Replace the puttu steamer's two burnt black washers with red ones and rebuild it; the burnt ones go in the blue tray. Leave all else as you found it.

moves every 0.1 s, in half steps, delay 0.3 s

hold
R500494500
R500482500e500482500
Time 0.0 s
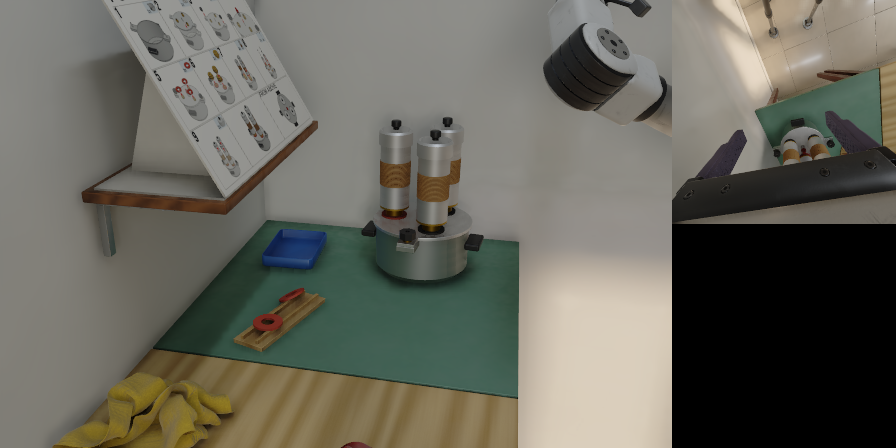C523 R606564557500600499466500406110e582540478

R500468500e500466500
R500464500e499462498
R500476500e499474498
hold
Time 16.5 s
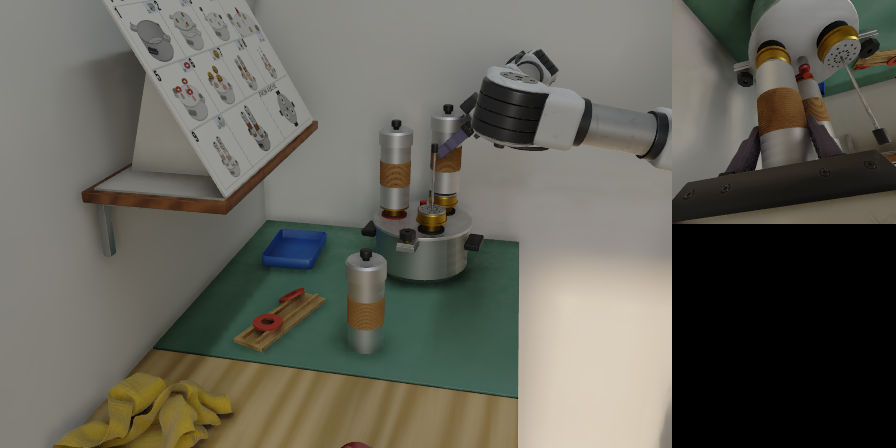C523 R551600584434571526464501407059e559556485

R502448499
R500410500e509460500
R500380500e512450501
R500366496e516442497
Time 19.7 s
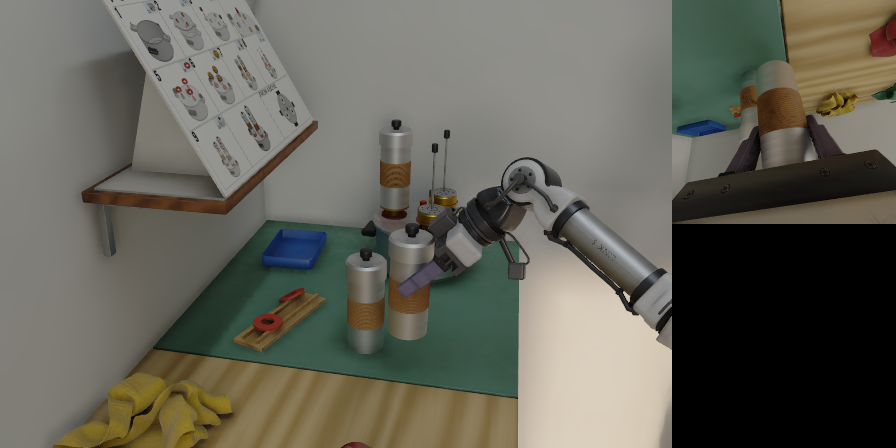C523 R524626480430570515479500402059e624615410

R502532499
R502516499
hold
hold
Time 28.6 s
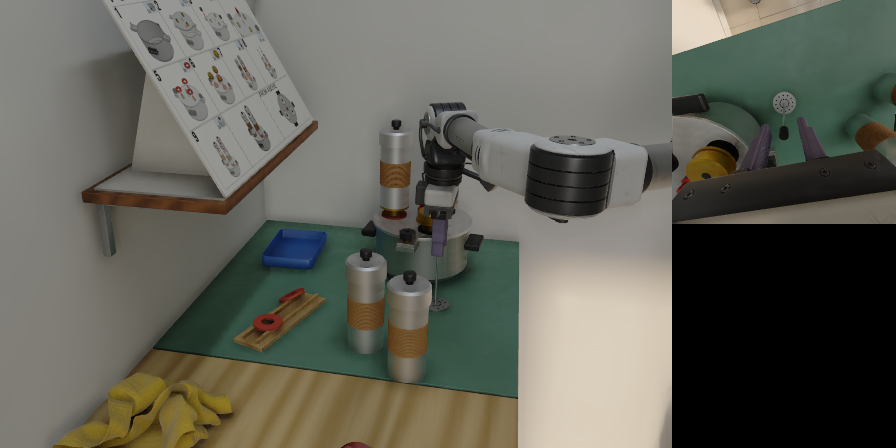C523 R545632531500600500474500403037e568567444

R500386500500502500500
R502372508500506500500
R505368524499512498500
R511382557499520498503
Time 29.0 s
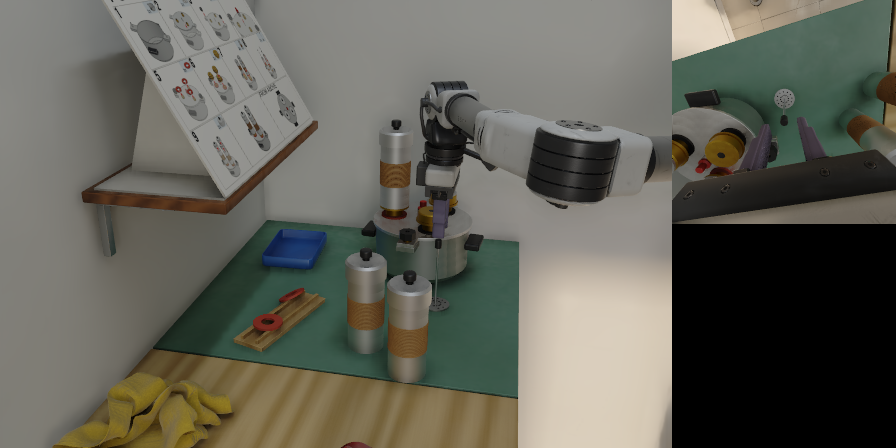C523 R544616531500600501474500404037e568559444

R519412595500528500500
R523442622500534500500
R525460636498538501500
R526468638500538500500
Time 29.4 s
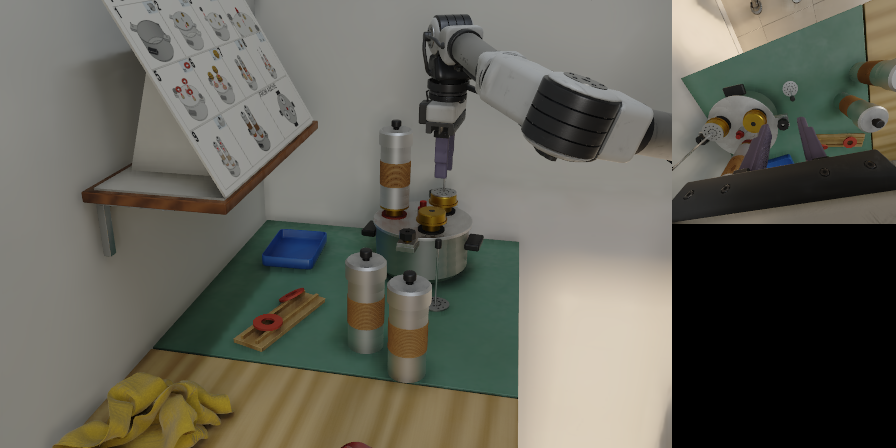C523 R546593542500600501462501408037e566548455

R526470638501538502500
R523474622501534502500
R518480598501526502500
R509488562502516499500
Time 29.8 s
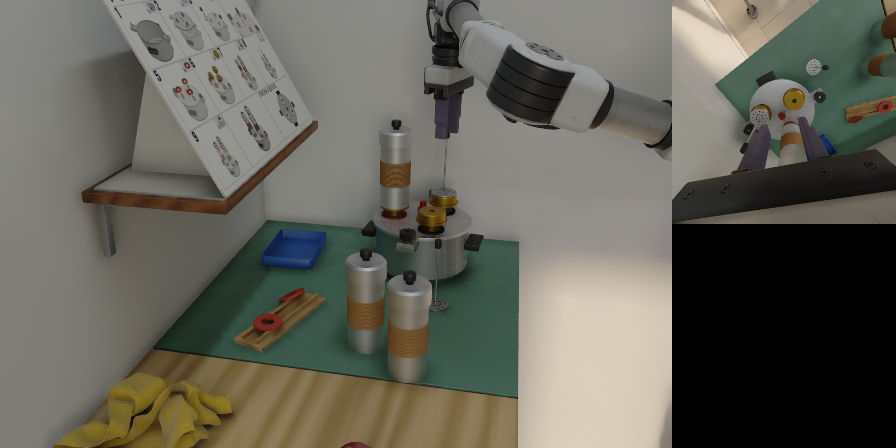C523 R551586569500600500439500421040e562544482

R504496527
hold
R499500498501500502500
hold
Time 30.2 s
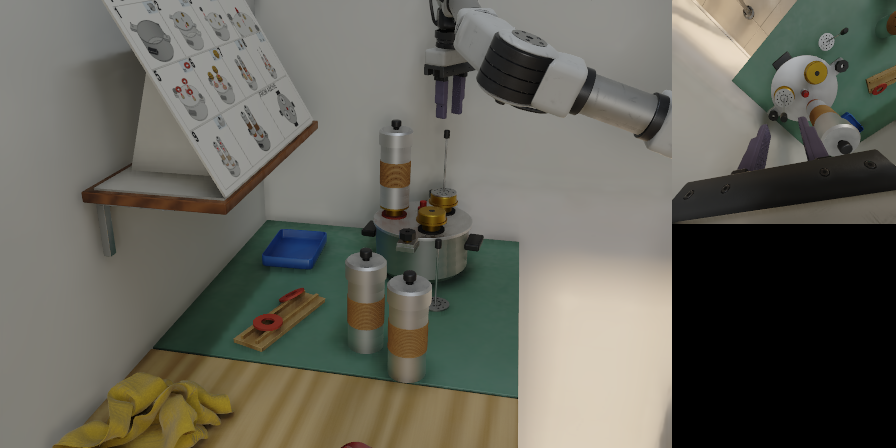C523 R554583584501600500429500430040e563543496

R500504500
R500522500
R499540498
R496548497
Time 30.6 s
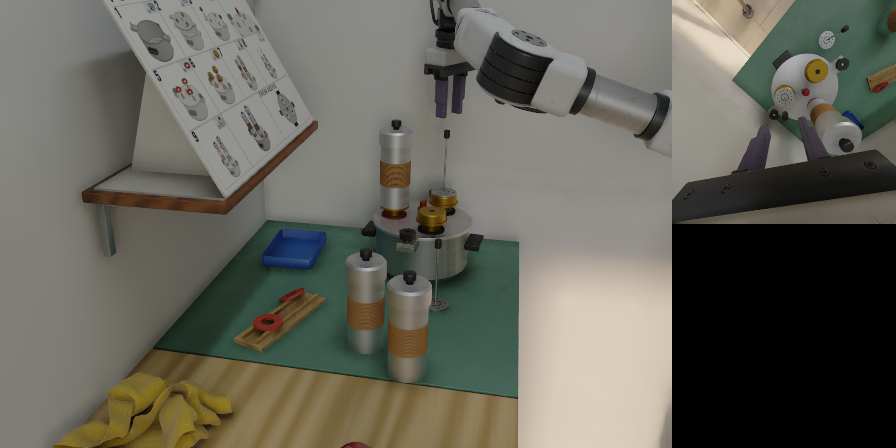C523 R554583583500600500429500430040e563543496

R497546499
R500536500
R502526499
R500514500
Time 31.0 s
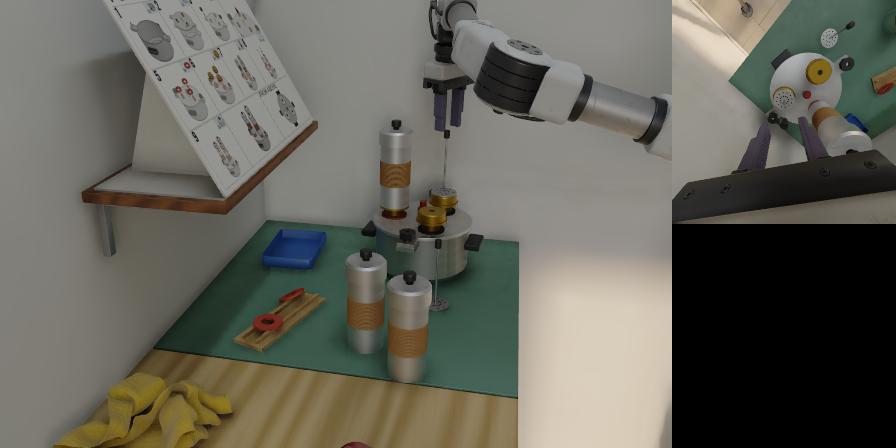C523 R553592583500600500429500430040e561547495

hold
R500500500
R500500500500500500460
hold
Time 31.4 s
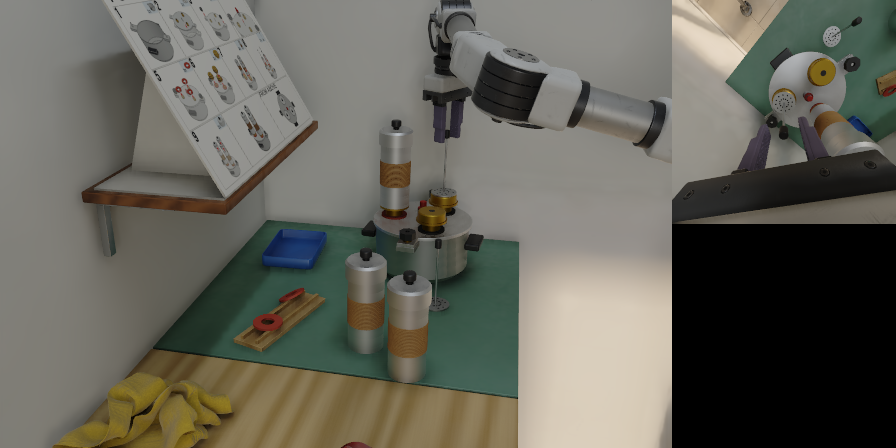C523 R553595583500600500429500430040e561549494

hold
hold
hold
hold
R500498500
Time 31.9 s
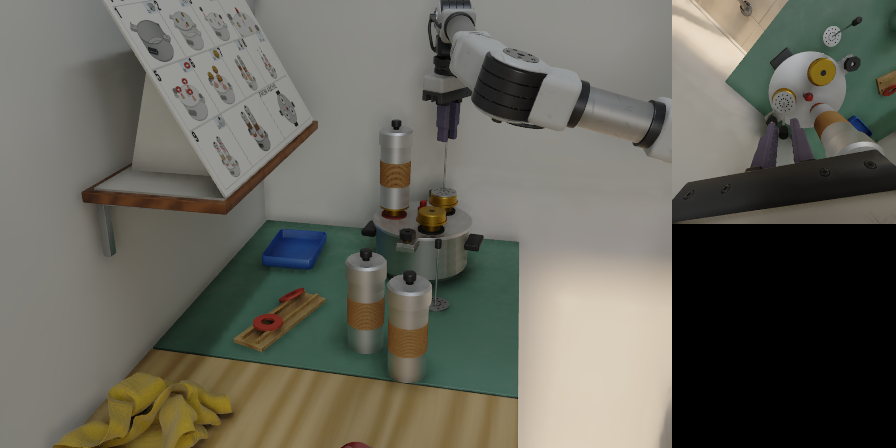C523 R553595583500600500429500430011e561549494

R500490500
R500484500
R502480499
R500482500
R500488500
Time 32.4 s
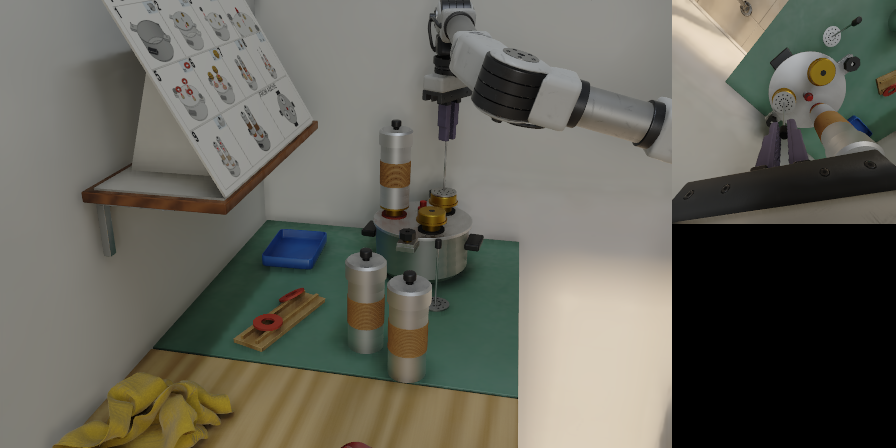C523 R553594583500600500429500430011e561548494

hold
hold
hold
R529488495
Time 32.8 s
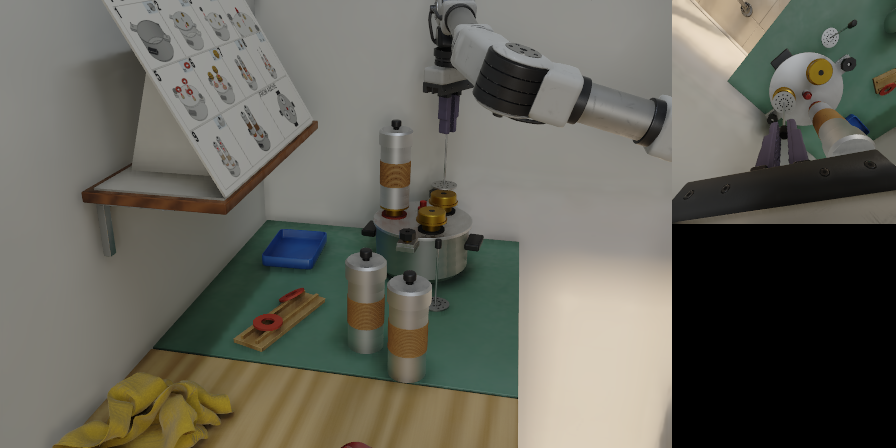C523 R553591583500600500429500430011e561547495

R559478490
R597484485
R617506480
R609548482499500498500
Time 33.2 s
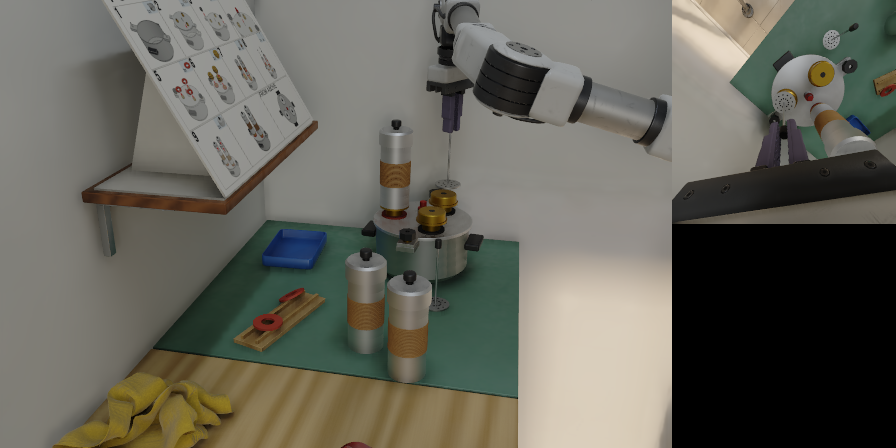C523 R559589582500600501429500430011e562546493

R584586487
R546618494
R517628499
R502624499
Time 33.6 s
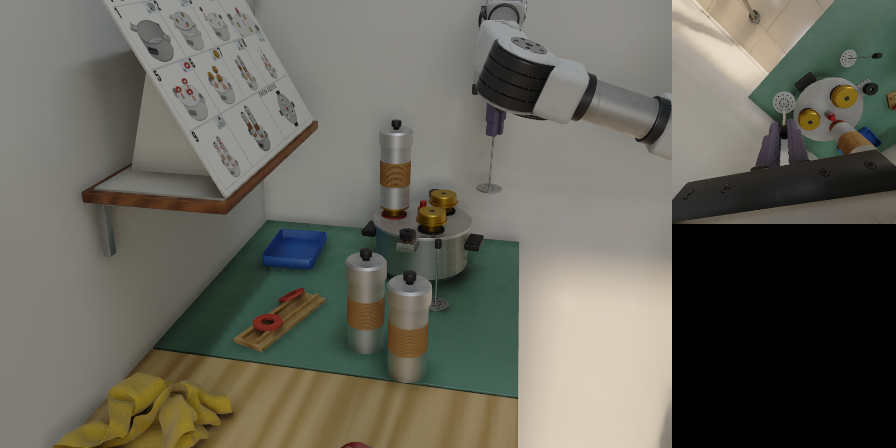C523 R579597579499600500429500430011e561547491

R500610500
R500586500
R500564500
R500540500
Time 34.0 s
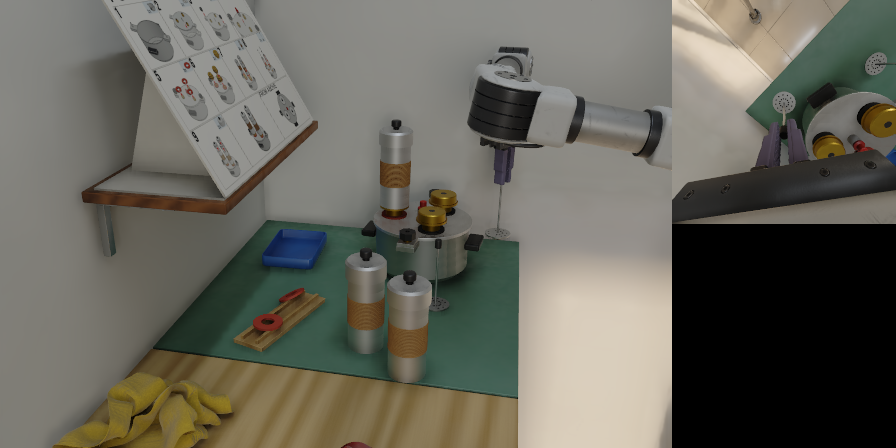C523 R582621579500600500429500430011e559559492

R500522500
R500508500
hold
hold
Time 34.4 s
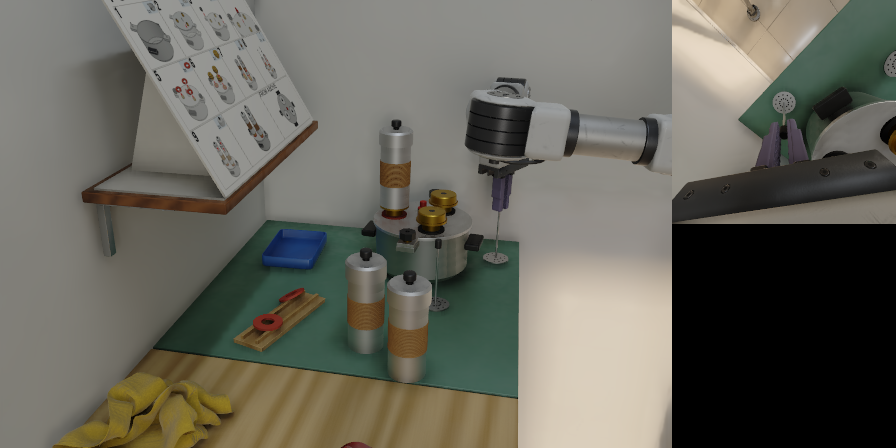C523 R582631579500600500429500430011e558564492

R500502500500500500526
hold
hold
hold
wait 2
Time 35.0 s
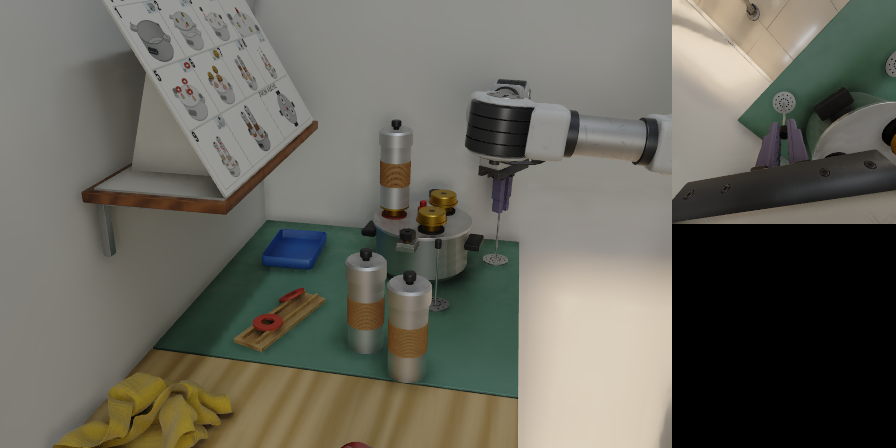C523 R582632579500600500429500430025e558564492

R500484500
R497454499
R482426500502492510500
R455410499508480525500
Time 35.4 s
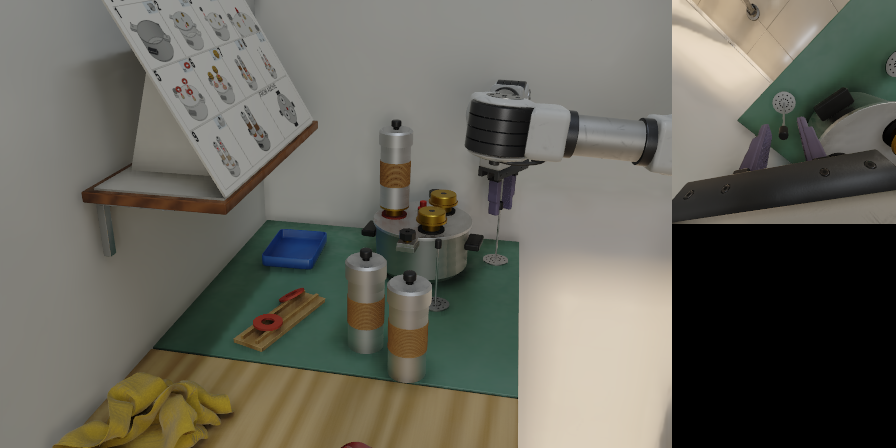C523 R582631579500600500429500430037e558563492

R430410498512472539540
R412420497516468543540
R403434497521466543540
R399442497523466544540
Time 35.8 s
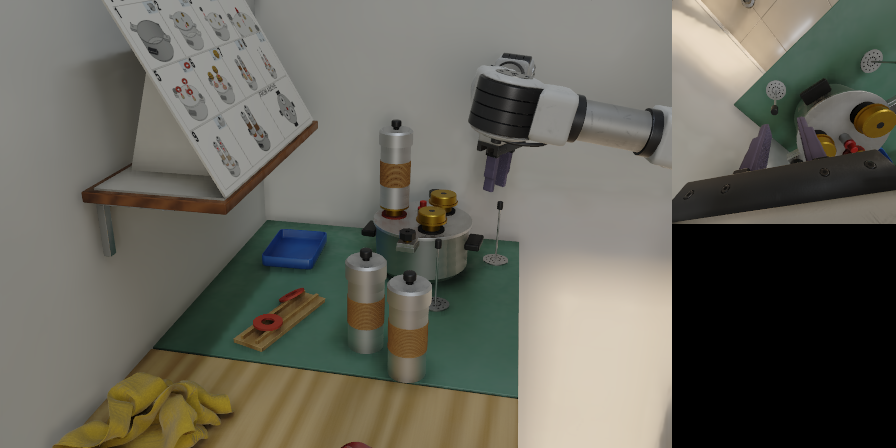C523 R574614578485599504438493422037e560551489

R398444495526468545540e507482472
R399444497528468544538e499506474
R408450497528472540500e498508477
R421458497525478535500
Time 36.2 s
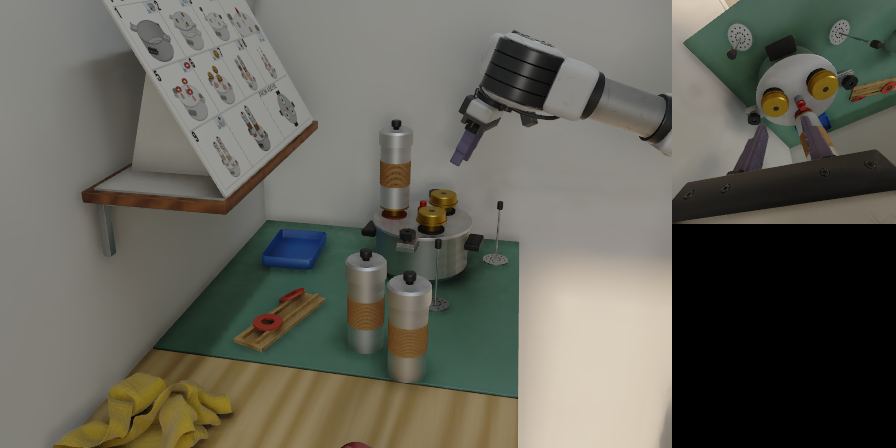C523 R551600578450586512463491407068e562542483

R448470498518486525500
R475486499
hold
R500500500
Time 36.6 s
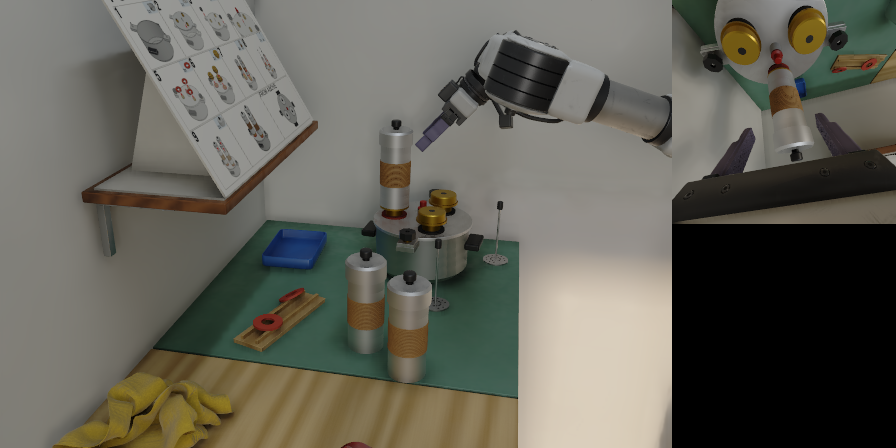C523 R538593577432572516477499403084e562543480

hold
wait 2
R486518502
R472536507
R462548509
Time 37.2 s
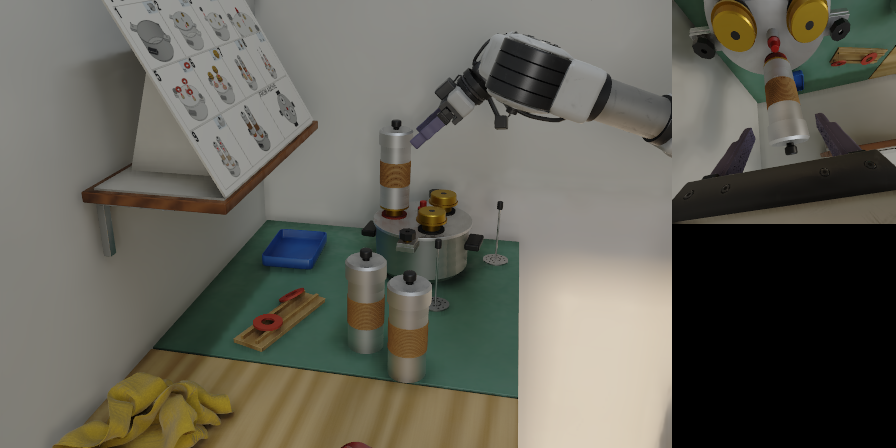C523 R537592577431571516478500403084e563542479

R462548509
R468542506
R474532506
R480524505
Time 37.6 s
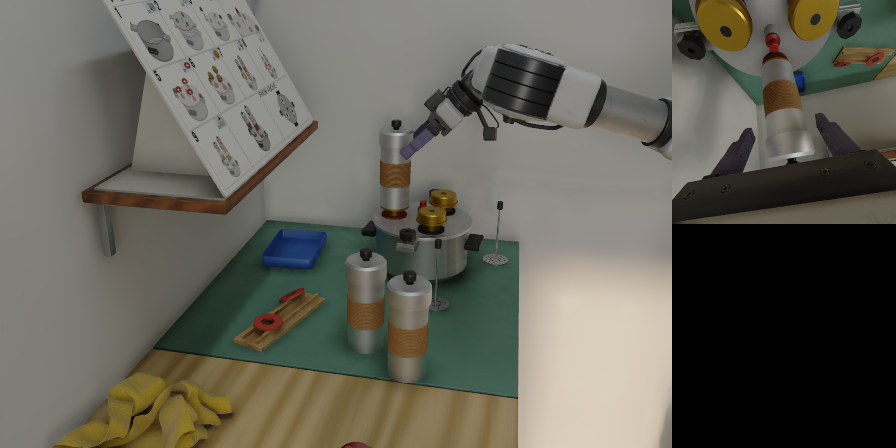C523 R531600578431571516478500403084e561547481

R484520503
R492512502
hold
hold
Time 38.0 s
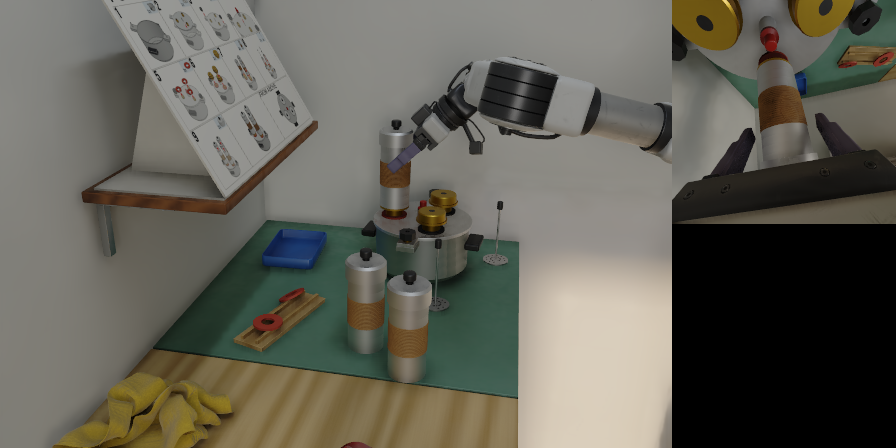C523 R526606579431571516477500403084e560550482

R500500500500500500460
R500500500500500500460
R500500500500500500460
R500500500500500500460
R500500500500500500460
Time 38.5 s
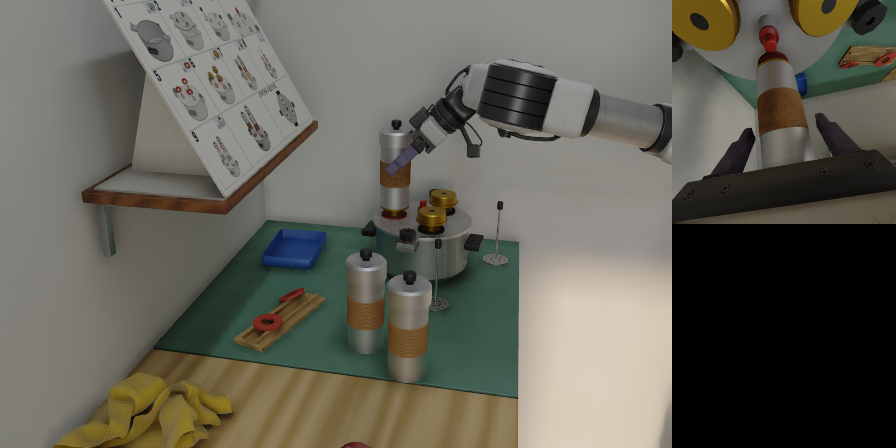C523 R526607579431571516477500403079e560551482

R500500500500500500490
R500494500500500500490
R500482500500500500490
R500470500
R500464500
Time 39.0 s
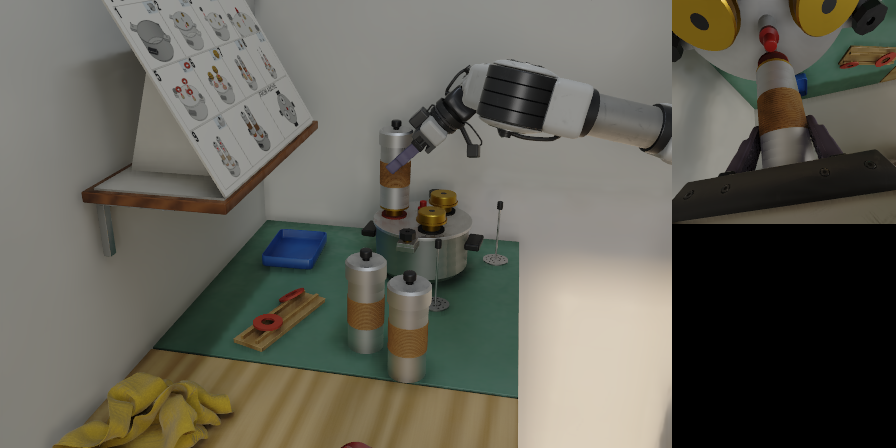C523 R526607579431571516477500403059e560550482

R500470500
hold
hold
hold
